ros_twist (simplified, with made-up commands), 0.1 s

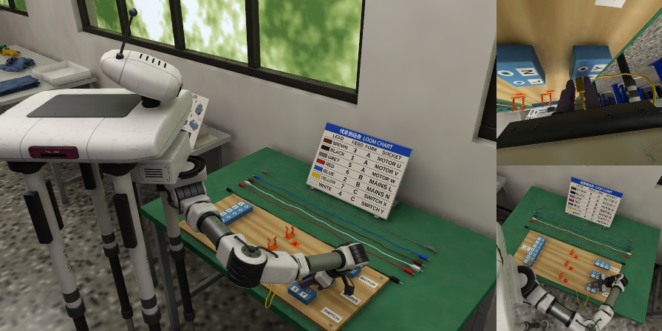R 611 -48 61, -66 23 -72, -33 -94 0, 17. Base. Camera 608 -1119 1080, -13 87 -48, 99 12 -5

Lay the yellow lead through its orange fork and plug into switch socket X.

twist: {linear: {x: 0.000, y: 0.000, z: 0.000}, angular: {x: 0.00, y: 0.00, z: 0.00}}
gripper: {position: 0.027}
cmd_vel: {linear: {x: 0.000, y: 0.000}, angular: {z: 0.00}}
